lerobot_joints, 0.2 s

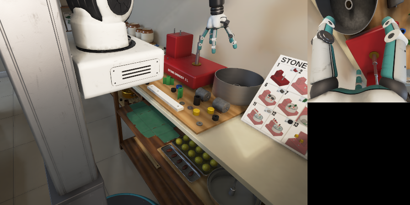R joints -21 51 73 -12 52 -75, 712 204 1074, 14 -12 -98, -20 97 -15, 158, tips 0 -90 147, 85 -28 147, 53 73 146, -53 73 146, -86 -28 147. Torso joints 854. Base. Camera -96 -476 1347, 45 72 -53, 85 -53 0
{"j1.pos": -20.7, "j2.pos": 50.8, "j3.pos": 72.7, "j4.pos": -12.1, "j5.pos": 51.7, "j6.pos": -74.5, "grip.pos": 100, "thumb_x.pos": 0.0, "thumb_y.pos": -90.3, "thumb_z.pos": 146.8, "index_x.pos": 85.0, "index_y.pos": -27.8, "index_z.pos": 146.6, "middle_x.pos": 52.9, "middle_y.pos": 72.6, "middle_z.pos": 146.4, "ring_x.pos": -52.6, "ring_y.pos": 72.6, "ring_z.pos": 146.4, "little_x.pos": -85.8, "little_y.pos": -27.8, "little_z.pos": 146.6, "t1.pos": 854.1, "forward.pos": 0.0, "left.pos": 0.0, "turn_left.pos": 0.0}

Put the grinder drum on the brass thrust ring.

{"j1.pos": -15.9, "j2.pos": 52.7, "j3.pos": 71.6, "j4.pos": -8.4, "j5.pos": 52.9, "j6.pos": -71.1, "grip.pos": 100, "thumb_x.pos": 0.0, "thumb_y.pos": -90.9, "thumb_z.pos": 146.9, "index_x.pos": 85.1, "index_y.pos": -27.9, "index_z.pos": 146.3, "middle_x.pos": 52.5, "middle_y.pos": 72.6, "middle_z.pos": 146.2, "ring_x.pos": -52.8, "ring_y.pos": 72.8, "ring_z.pos": 146.3, "little_x.pos": -85.2, "little_y.pos": -27.7, "little_z.pos": 146.4, "t1.pos": 854.0, "forward.pos": 0.0, "left.pos": 0.0, "turn_left.pos": 0.0}
